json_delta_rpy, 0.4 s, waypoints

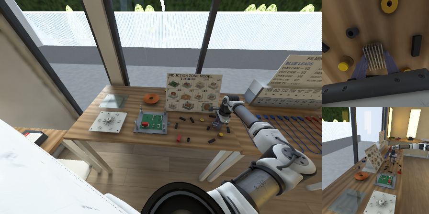R 846 -117 21, 0 0 -100, 94 35 0, 39. Base. Camera 245 36 635, 66 32 -68, 44 -90 0

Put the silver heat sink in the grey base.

{"arm": {"position": {"x": -10.1, "y": 32.3, "z": 43.2}, "grip": 0.26}}
